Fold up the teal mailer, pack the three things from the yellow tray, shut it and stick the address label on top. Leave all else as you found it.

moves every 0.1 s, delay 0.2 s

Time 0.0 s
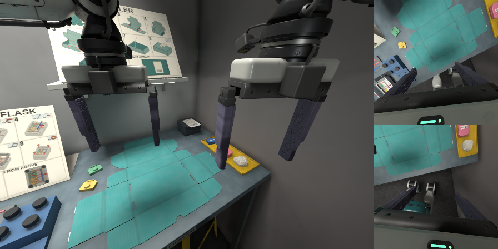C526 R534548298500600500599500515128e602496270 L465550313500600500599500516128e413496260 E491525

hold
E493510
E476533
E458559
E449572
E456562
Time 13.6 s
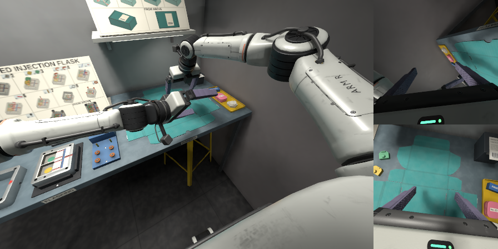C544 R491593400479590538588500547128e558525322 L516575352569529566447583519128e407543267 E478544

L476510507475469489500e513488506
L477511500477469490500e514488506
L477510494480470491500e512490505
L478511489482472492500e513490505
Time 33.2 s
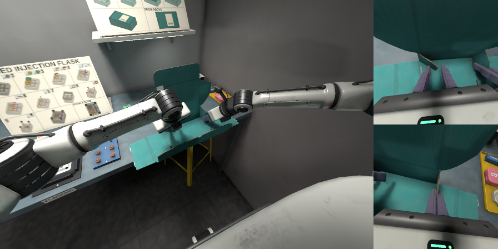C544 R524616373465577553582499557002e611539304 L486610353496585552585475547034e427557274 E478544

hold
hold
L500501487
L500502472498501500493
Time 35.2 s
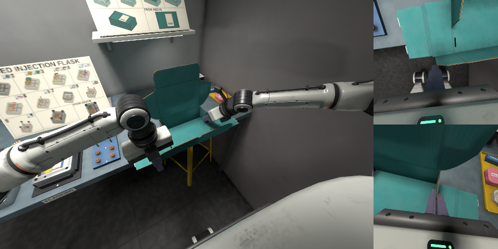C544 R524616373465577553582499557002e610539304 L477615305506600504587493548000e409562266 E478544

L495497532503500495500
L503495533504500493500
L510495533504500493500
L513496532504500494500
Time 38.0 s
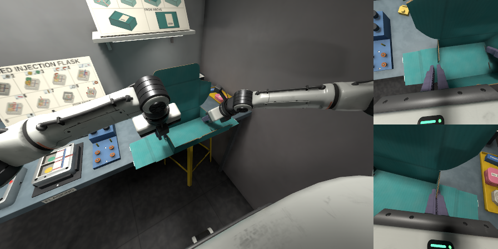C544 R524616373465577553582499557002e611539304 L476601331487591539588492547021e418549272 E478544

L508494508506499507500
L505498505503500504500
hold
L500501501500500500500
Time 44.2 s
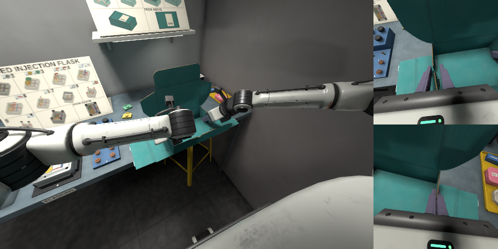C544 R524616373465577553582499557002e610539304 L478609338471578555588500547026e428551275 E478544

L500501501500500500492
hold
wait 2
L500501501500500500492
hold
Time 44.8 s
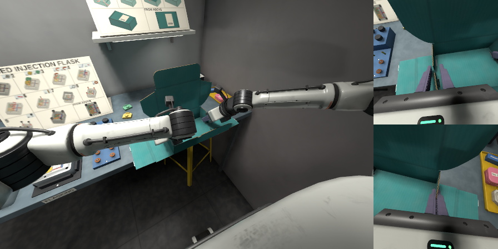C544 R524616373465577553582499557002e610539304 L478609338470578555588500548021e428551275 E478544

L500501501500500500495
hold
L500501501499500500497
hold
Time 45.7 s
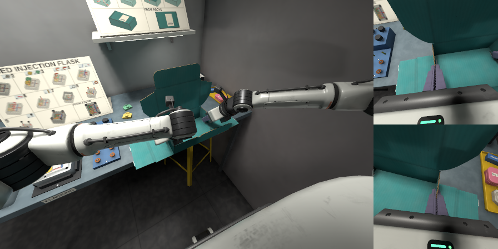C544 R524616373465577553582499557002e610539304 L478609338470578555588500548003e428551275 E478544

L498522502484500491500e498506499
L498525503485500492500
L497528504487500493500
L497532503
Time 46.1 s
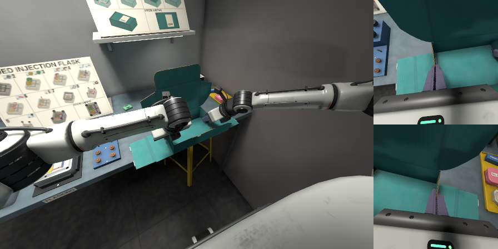C544 R524616373465577553582499557002e610540304 L478611339475585546588500548003e427552276 E478544

L499532502
L499526500
hold
L499523500
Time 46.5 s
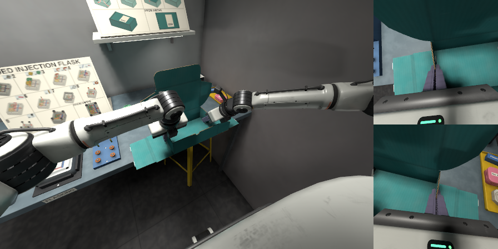C544 R524616373465577553582499557002e610540305 L477616340481592535588500548003e428554276 E478544

hold
R503509501498500495510
R502507501 L499521500
R502505501498500495518 L499520500
R500503501
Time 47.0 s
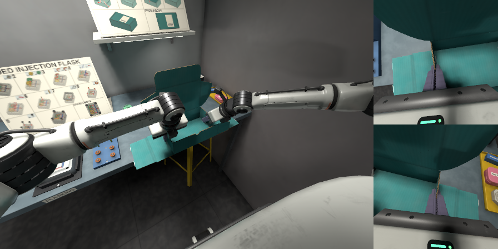C544 R524616373465577553582499557002e610540305 L477616340481592535588500548003e427554276 E478544

R497500500498500497509 L500519500
R493496495496502499500
R490492490495505500505
R490491489493507502500
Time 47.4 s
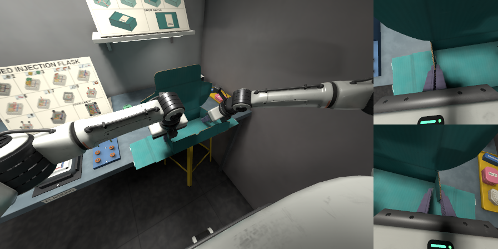C544 R525616373468579553583496556029e609539305 L477616340481592535588500548003e427554275 E478544

R489493489491506504500 L499518500
R486496491489502507500
R483498493487500509500
R481499497487499509500
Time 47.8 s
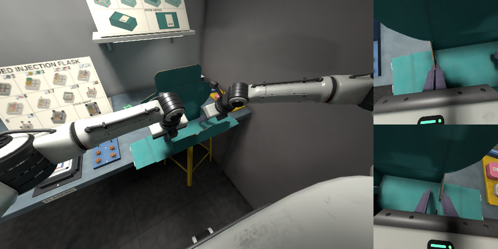C544 R521612369470582549587502550034e607537307 L478616340481592535588500548003e427554275 E478544

R479499502490499507500
R479500509494499504500
R481501513
R488502510499500501500
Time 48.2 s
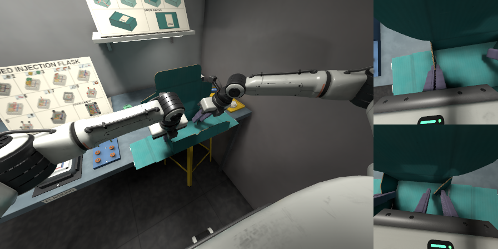C544 R513610366459585533585523547034e604537309 L477616340481592535588500548003e427554275 E478544

hold
hold
hold
hold
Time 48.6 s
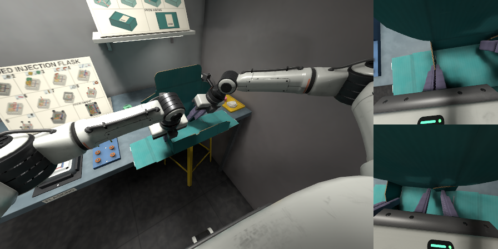C544 R507610369457585530585526547034e599537312 L477616340481592535588500548003e427554275 E478544

hold
R500503503e499496500
hold
hold
R500502502
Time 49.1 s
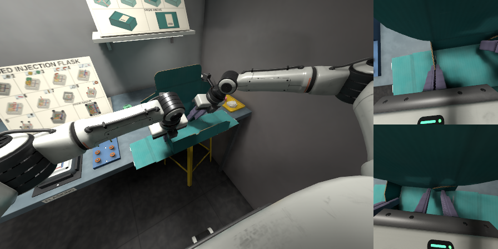C544 R508610369457585531585526547034e599536312 L477616340481592535588500548003e427554275 E478544

hold
R502502501
R512502494499499499500
R523503487499499498492
R532504483496499496500
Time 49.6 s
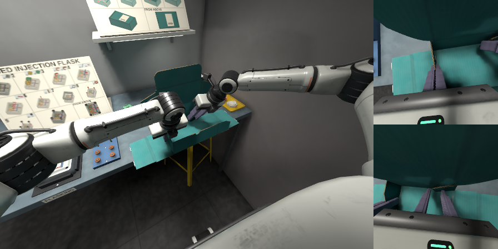C544 R509610369457585530585526547034e600535312 L478616340481592535588500548003e428554275 E478544

R538505484493499493483
R542505491492498491500
R545504499491498489486
R548503509490498489500e502496498
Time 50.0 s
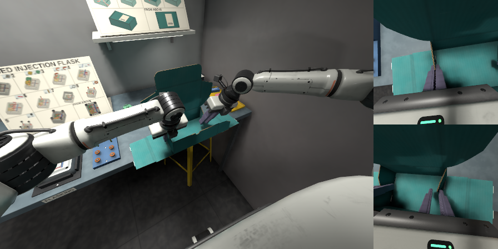C544 R523611362464590524586522547017e608536306 L478616340481592535588500548003e427554275 E478544

R550502514490498489495e497493502
R551503508490498488500
R549505496490498487500
R538507481491498488500
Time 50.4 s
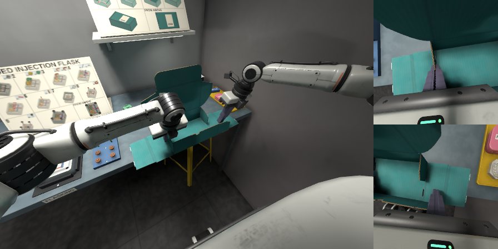C544 R545612365478597510587515547000e610535304 L478616340481592535588500548003e427554275 E478544

R522508470492498490500
R497509473495499494500
R479509484
R475507504
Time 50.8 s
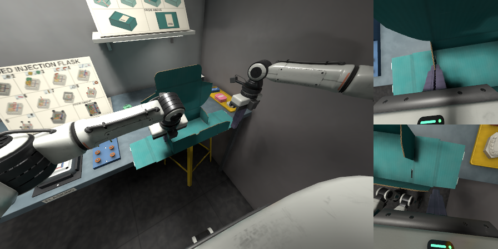C544 R558613356492600499587508548000e612535302 L477616340481592535588500548003e427554275 E478544

R479504521499500501500e477495519
R477502524497500504500e476495518
R472501518496500506500
R468502511496500507500
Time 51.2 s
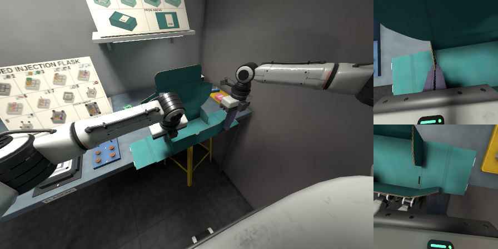C544 R548616357493600496587508548000e606535307 L478617340481592535588500548003e428554275 E478544

R466502506497500508500
R466501503498500506500
R468501499498500503500
R473502486
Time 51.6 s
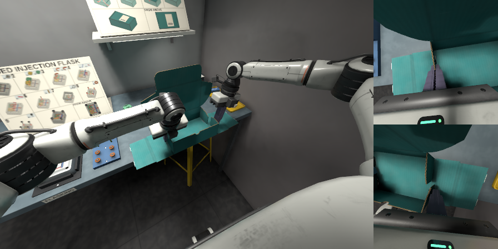C544 R535616361483598491586519547000e597535313 L477616340481592535588500548003e428554275 E478544

R482502475 L501516499498501499500
R494501472500500501500e514496492 L500516499
R500502474e515496491
R502502485
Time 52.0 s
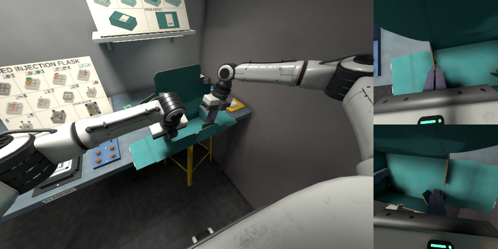C544 R525616354481598490585521548000e594535315 L477617340481592535587500549003e428554275 E478544

hold
L499516499
hold
hold
R500502514
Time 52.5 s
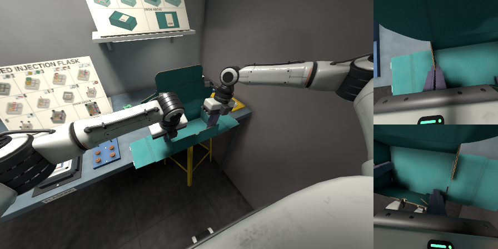C544 R526616348480598490585522547000e598534312 L478617340482592535588500547003e427554275 E478544

R500501528500500500500
R507498534503500501500
R517494532507501501510
R530491526511502502508
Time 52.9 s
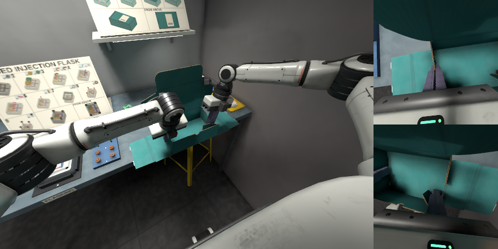C544 R526616354481598489585522547000e596535314 L477617340482592535588500547003e427554275 E478544

R537490521515502502510e537498475
R542493515517502503500e543501467
R543497510517502503514
R544503502517502502500
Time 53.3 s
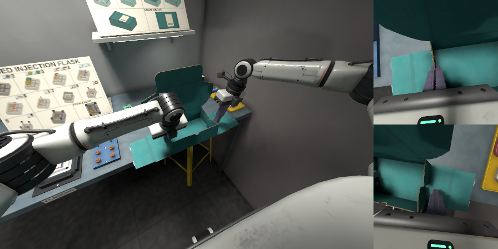C544 R540611365477597509586515549005e604535309 L477617340482592535588500547003e427555275 E478544

R543507494517502502511
R541511488517502503500
R538513485516501503500
R531511486513501502500
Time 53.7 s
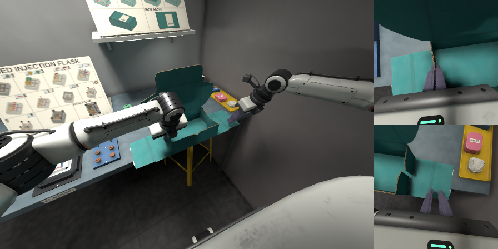C544 R557612365475592531587507550018e623540289 L477617340482592535588500547003e427554275 E478544

R523509490509501501500
R513506495
R504504499501501500503
hold
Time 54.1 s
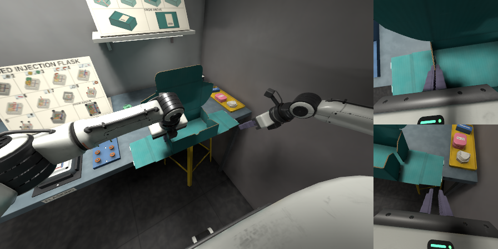C544 R570615359472582550587500549018e633548267 L477617340482592535588500547003e427554275 E478544

R500502502499500500500
R500501502
hold
hold
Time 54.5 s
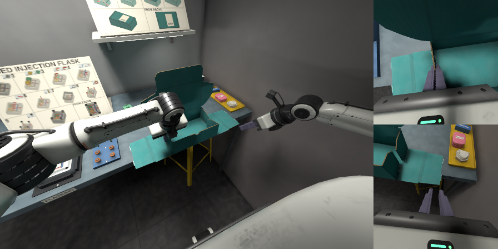C544 R572616359472582551588500548021e634548265 L477617340482592535588500547003e427554275 E478544

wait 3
R499501500
hold
R500501501
hold
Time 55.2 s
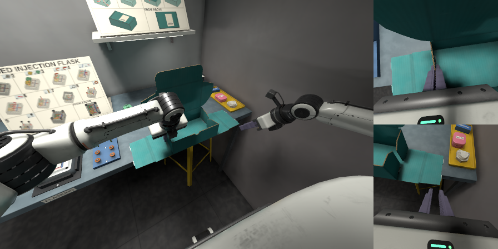C544 R571616358472582551587500548021e634548265 L477617340482592535588500547003e427554275 E478544

hold
R498512506 L499518499
R496522510 L499519499
R495526513500501500500
R495526514
R493524516 L499519499
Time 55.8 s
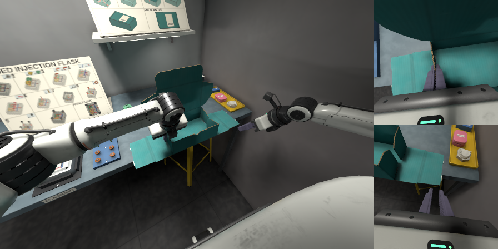C544 R571619360472582551587500548021e633547268 L477617340482592535588500547003e427555275 E478544

R491520518
R491517517
R492512515
R495497509
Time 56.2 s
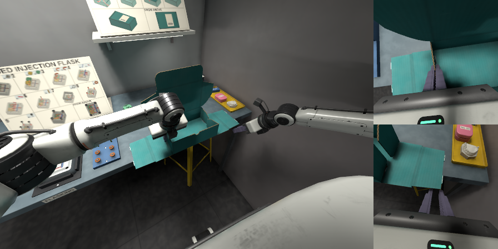C544 R568630367473582551588500548021e629545279 L477617340482592535588500547003e427555275 E478544

R497480503499501500504
R496471499499501501500
R493469498498500503516
R490469497497500505500
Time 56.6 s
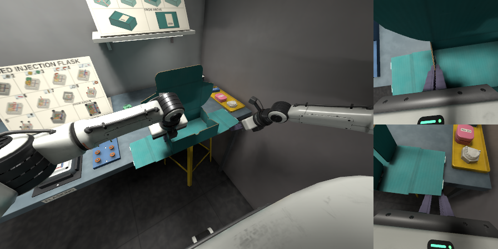C544 R565630370473582551588500548021e627545283 L477617340482592535588500547003e427555275 E478544

R486470495496500507521
R483473493495500509500
R480475492494499510508
R479474493493499508500
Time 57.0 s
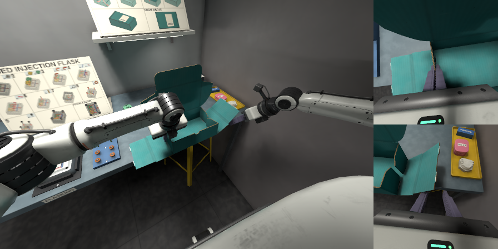C544 R562614368468582548588507547050e629545279 L477617340482592535588499548003e427555275 E478544

R479474494491499506500
R478474498489498503500
R479475502488497500500
R477480507487497499500
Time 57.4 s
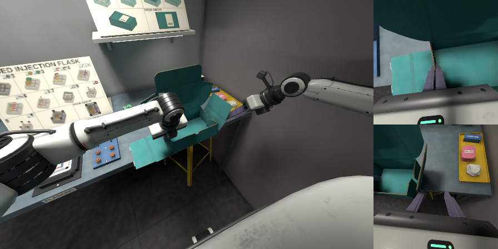C544 R554604365458581541586521546058e629544280 L477617340482592535588499548003e427555275 E478544

R475487508488497499503e475482535
R473493502492498499500e481484524
R473498494
R474506489499500501500
